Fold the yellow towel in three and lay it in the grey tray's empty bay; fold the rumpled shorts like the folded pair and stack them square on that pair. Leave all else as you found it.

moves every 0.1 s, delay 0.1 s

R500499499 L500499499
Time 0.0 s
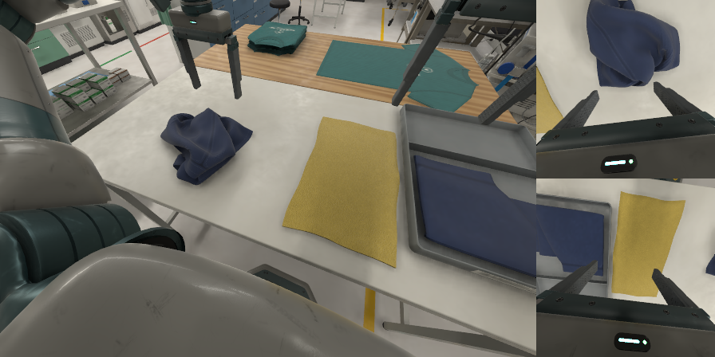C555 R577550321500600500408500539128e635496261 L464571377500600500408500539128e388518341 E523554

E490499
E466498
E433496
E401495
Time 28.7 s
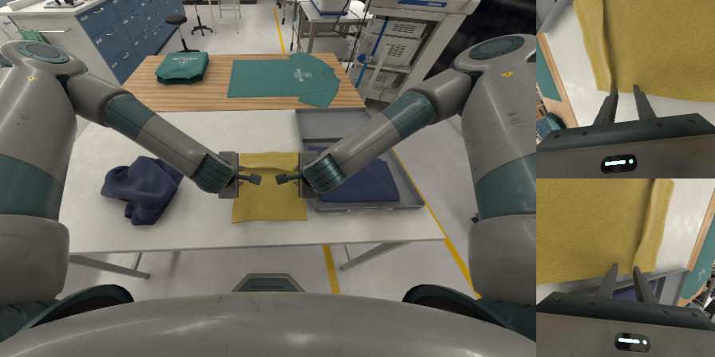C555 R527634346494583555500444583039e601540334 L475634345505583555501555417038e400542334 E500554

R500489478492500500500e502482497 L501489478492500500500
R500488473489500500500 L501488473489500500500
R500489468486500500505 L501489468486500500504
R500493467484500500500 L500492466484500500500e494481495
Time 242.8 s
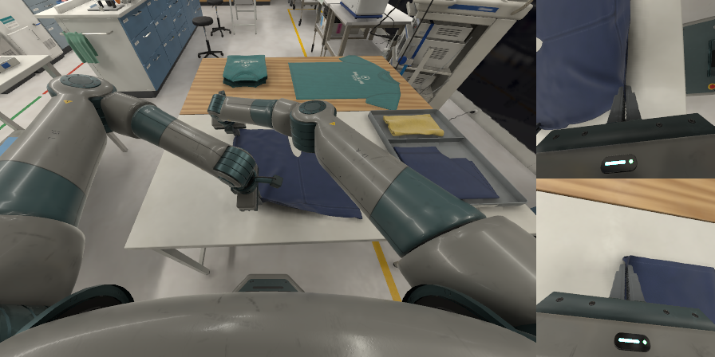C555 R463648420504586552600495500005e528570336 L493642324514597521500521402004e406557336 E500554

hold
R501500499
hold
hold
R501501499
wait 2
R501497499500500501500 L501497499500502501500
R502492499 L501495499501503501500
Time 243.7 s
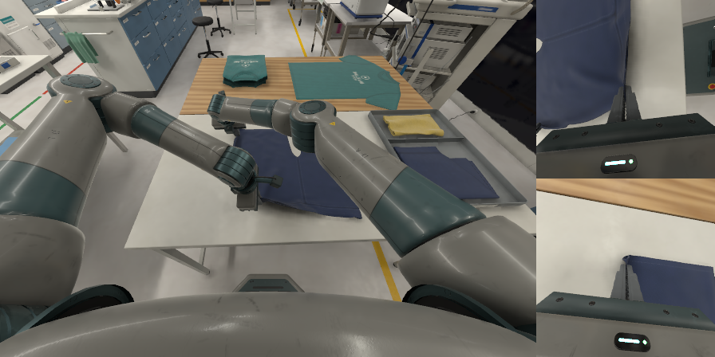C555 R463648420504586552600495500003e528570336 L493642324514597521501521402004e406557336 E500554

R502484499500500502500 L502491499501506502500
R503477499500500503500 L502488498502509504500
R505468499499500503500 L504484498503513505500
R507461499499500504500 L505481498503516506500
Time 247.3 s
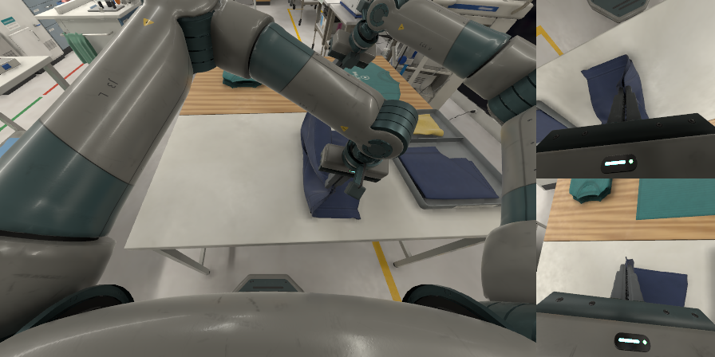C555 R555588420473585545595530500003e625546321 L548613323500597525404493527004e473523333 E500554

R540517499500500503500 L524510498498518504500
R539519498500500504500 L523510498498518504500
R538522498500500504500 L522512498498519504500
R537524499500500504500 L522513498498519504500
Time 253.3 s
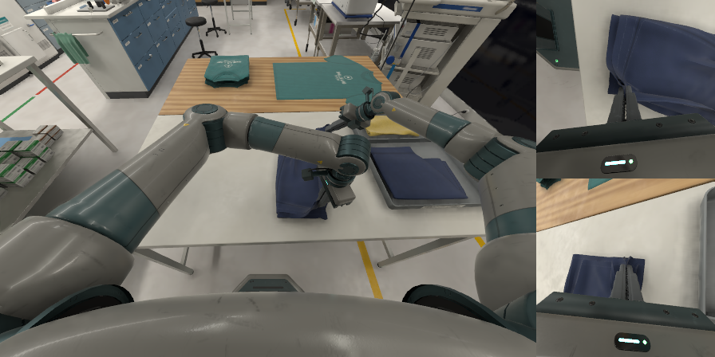C555 R568642420455579542587549500003e630576313 L544640322501600509475491597004e462573338 E500554

R477498499 L477499499 B500484500
R478498499 L478499499 B500484501
R479499499 L479499498 B500484500
R480498499 L480499499 B500485500
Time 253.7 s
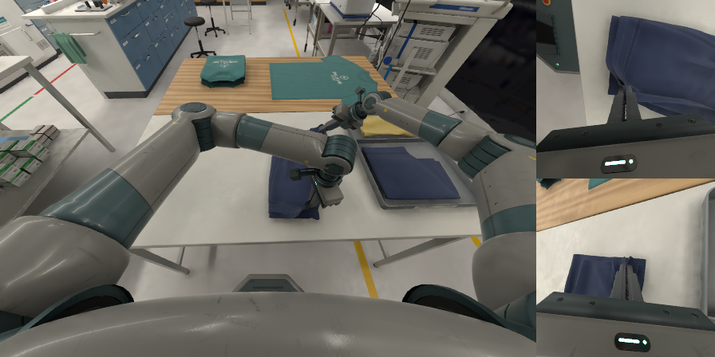C555 R562642420455579542587549500003e628577314 L537640322501600509475491597004e456573339 E500554

R480498499 L481499499 B500486500
R480498499 L481499499 B500486500
R481498499 L481499499 B500487500
R484499499 L483499499 B500488500
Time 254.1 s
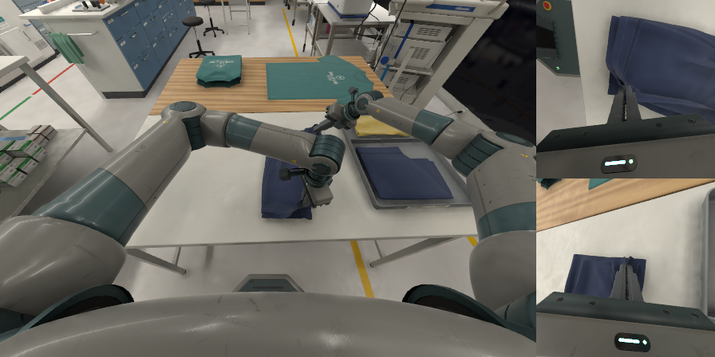C555 R556642420455579542587549500003e625577316 L531640322501600509475491597004e450573340 E500554

R485499499 L484499499 B500489500
R485499499 L486499499 B500490500
R486499499 L487499499 B500491500
R488499499 L488499499 B500492500
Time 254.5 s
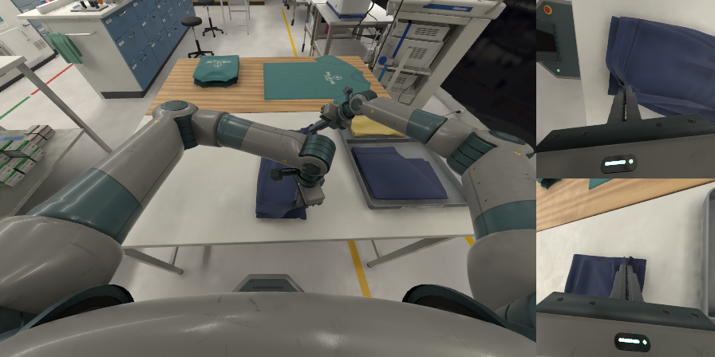C555 R550642420455579542587550500003e623577318 L526640322500600509475491597004e444573340 E500554

R490499499 L489499498 B500493501
R491498499 L491499498 B500494501
R492498499 L492499499 B500495500
R493498499 L494499499 B500496499
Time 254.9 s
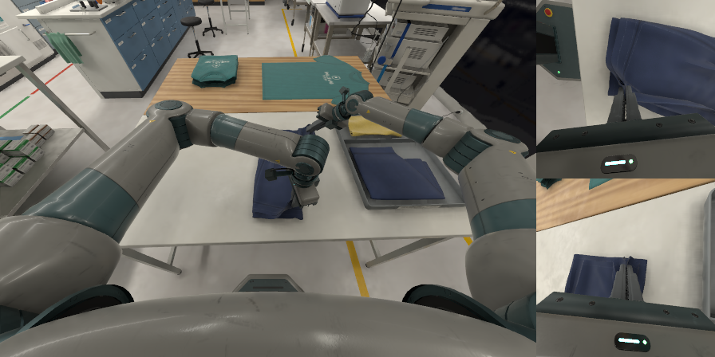C555 R547642420455579542587549500003e622577319 L523640322500600509475491597004e442573340 E500554

L495499499
B500499500
hold
R498499499
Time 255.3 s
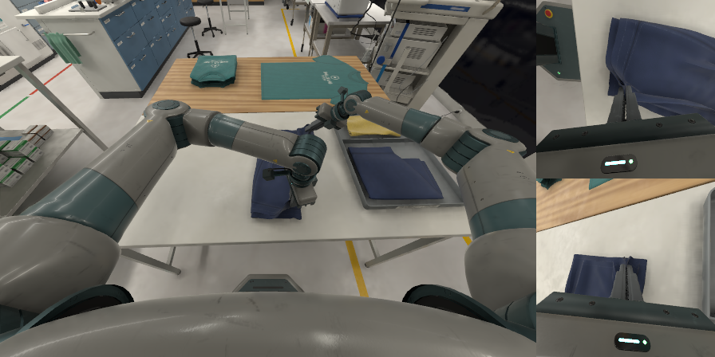C555 R547642420455579542587550500003e622577320 L522640322500600509475491597004e441573340 E500554

hold
R499499499
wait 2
R496495499 L498498499
R493490499500500499500 L496496500500499500500
R488482499501500498500 L493492500500498500500
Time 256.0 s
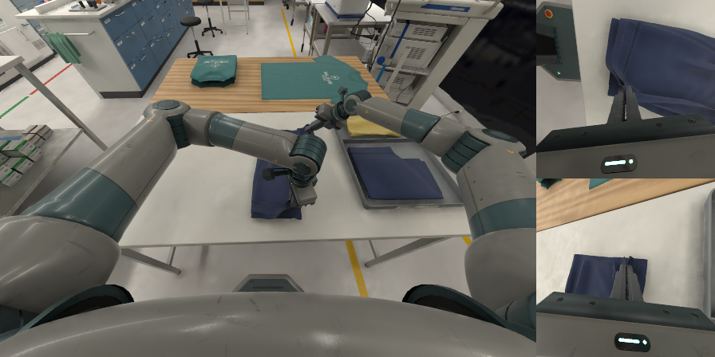C555 R546642420455579542587550500003e621577320 L522640322500600509475491597004e440572340 E500554

R484475499501500497500 L490489501500497500500
R477466500501501496500 L487486501501496500500
R472460500501501496500 L484484501501495500500
R468457500501501495500 L482482501501494500500
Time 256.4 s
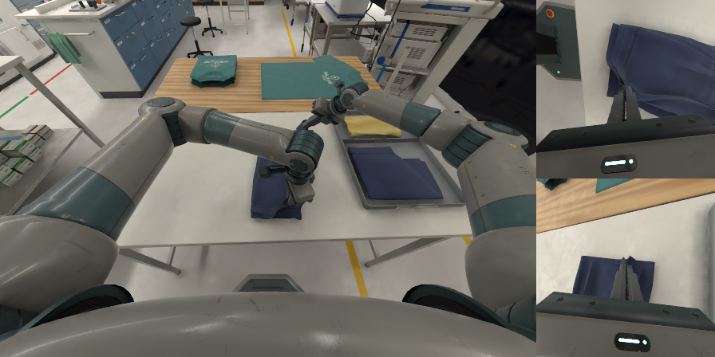C555 R540633420458580543589546500003e619571323 L518636322500600510472491595004e437570341 E500554

R466457499501500495500 L481481501501493499500
R465457499501500495500 L480480500500492499500
R464457499500500494500 L480480499500490499500
R463458499500500494500 L478480499500489499500
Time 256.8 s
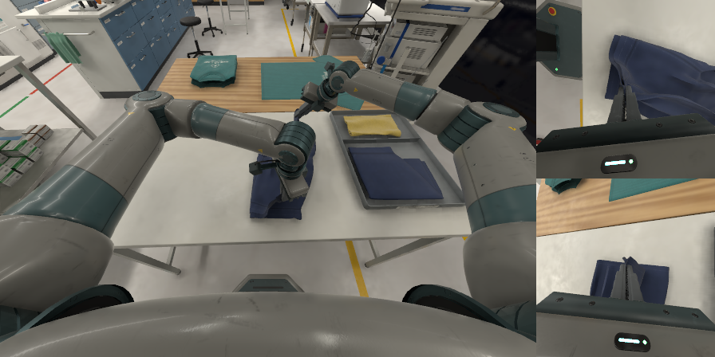C555 R529619420463582544591541500003e612563329 L512630323500599510463490593004e431566341 E500554

R462458499500500494500 L478480499500489499500
R461460499500500494500e462469519 L476480499500489499500
R460461499500500494500 L476481499500489500500
R459463499500500493500 L474481499500489500500
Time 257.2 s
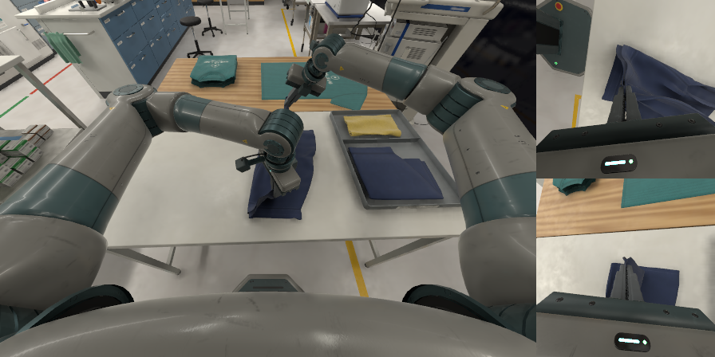C555 R518607420468584544593536500003e603555334 L506624323500599511453491588004e426563340 E500554

R459464498500500493500 L474481499500489499500
R458466499501500493500 L473481498499489499500
R456468499501500494500 L472481499499490499500
R454470499501500494500 L471482498499490500500
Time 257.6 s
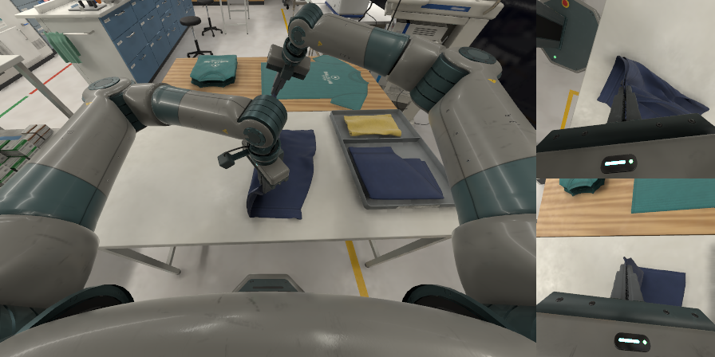C555 R503593420476587544596527500003e585542340 L496617323500599510440492580004e415558339 E500554

R454472499501500494500 L471482499500491500500
R459475499501500494500 L473484499500492500500
R465480498501500495500 L476487499500493500500
R474485498501500496500 L482490499500495500500
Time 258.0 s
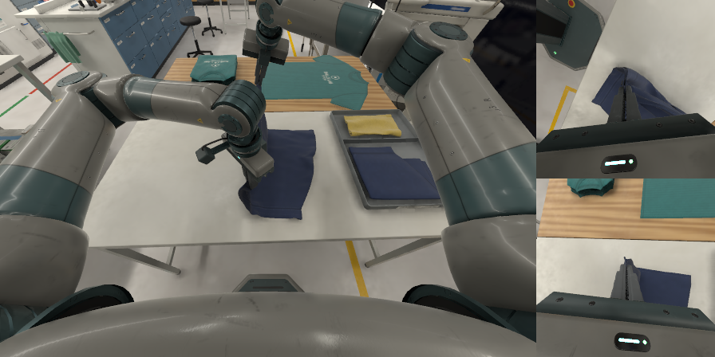C555 R490585420481588544598521500003e571537341 L488612323500599510433492574004e408555337 E500554

R482490499 L488493499500496500500
R491493499
R497497499
R500498499500500500500
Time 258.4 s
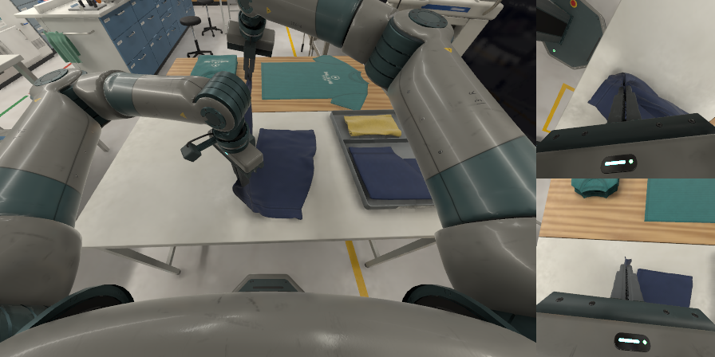C555 R482582420484588544598518500003e562534341 L483609323500599510429492570004e402554335 E500554

hold
hold
L500499498
hold
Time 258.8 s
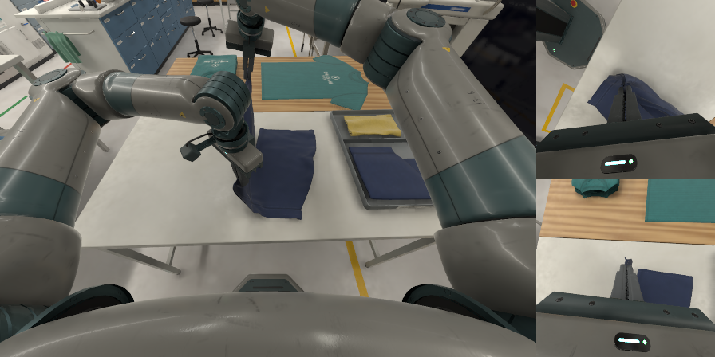C555 R482581420484588544598518500003e561533341 L483609323500599510429492570004e402553335 E500554

hold
hold
hold
hold
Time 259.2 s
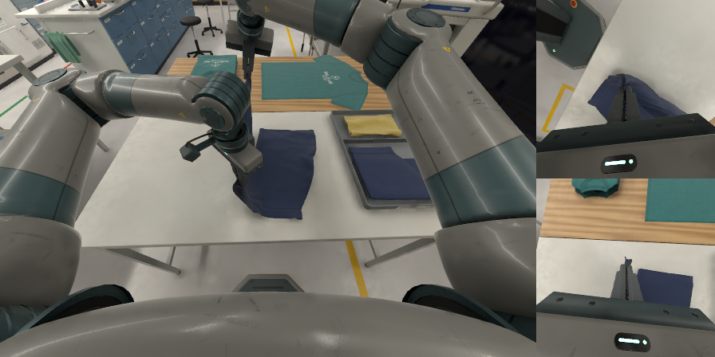C555 R482581420484588544598518500003e561533341 L483609323500599510429492570004e402553335 E500554

hold
hold
hold
hold
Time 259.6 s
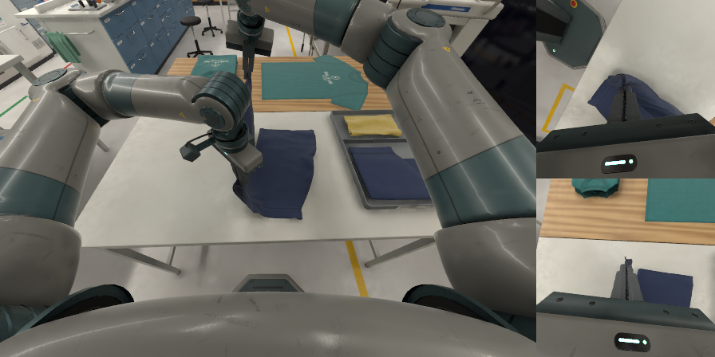C555 R482581420484588544598518500003e561533341 L483609323500599510429492570004e402553335 E500554

hold
hold
hold
hold
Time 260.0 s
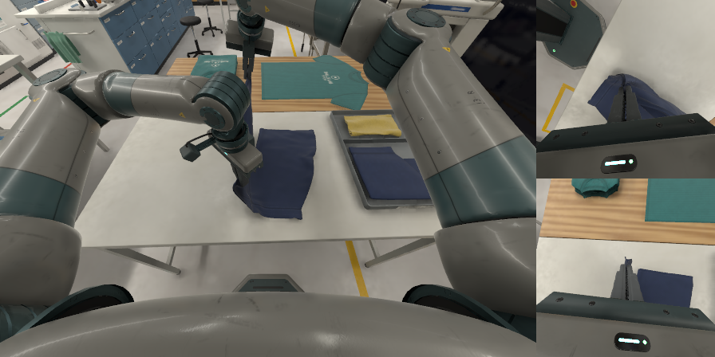C555 R482581420484588544598518500003e561533341 L483609323500599510429492570004e402553335 E500554

hold
hold
hold
hold
hold
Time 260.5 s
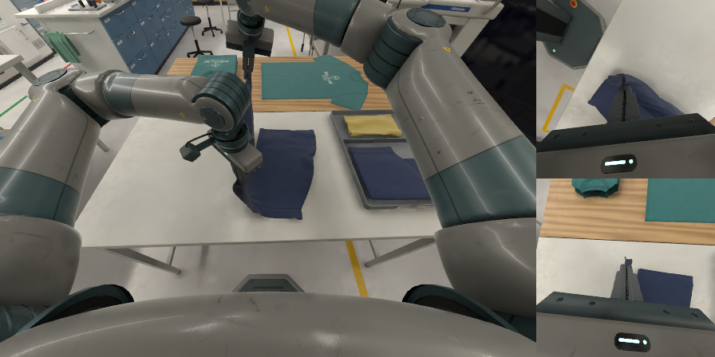C555 R482581420484588544598518500003e561533341 L483609323500599510429492570004e402553335 E500554

hold
hold
R503501499 L503500498500501500500
R506503499500500501500 L506502497500502500500
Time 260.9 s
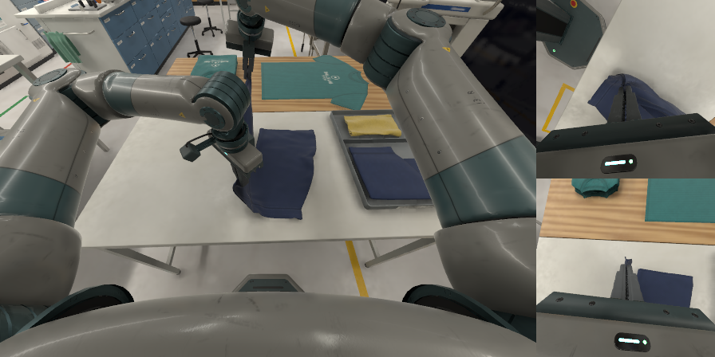C555 R482582420484588544598518500003e561534341 L483609323500599511429492570004e402554335 E500554

R512507499500500502500 L511505496500504500500
R517511500500500503500 L516508496500505500500
R522515500500500504500 L521513496499507501500
R526519500500501504500 L524516496499509501500
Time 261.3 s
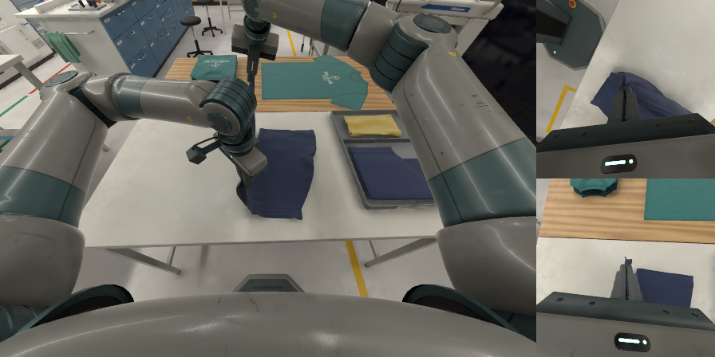C555 R486585421482588544598520500003e565535341 L486612322500599511433492574004e405555336 E500554

R528522499500500505500 L526520496500511501500
R529523499500500505500 L527521497500512501500
R529523499500500505500 L526522498500512501500
R528523499500500505500 L525522498500512501500
